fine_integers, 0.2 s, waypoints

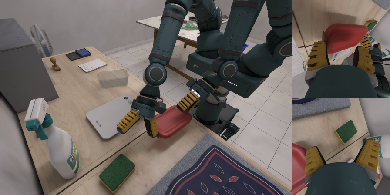R 753 44 98, 63 33 -71, 78 -29 56, 85. L 540 64 98, 65 -20 -73, 76 14 63, 63. Camera 929 264 502, -52 -55 -66, -75 66 4
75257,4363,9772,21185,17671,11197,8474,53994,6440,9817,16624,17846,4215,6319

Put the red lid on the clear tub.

74859,-314,10872,21659,17198,10961,8720,54274,2499,11317,16838,17478,4064,5997
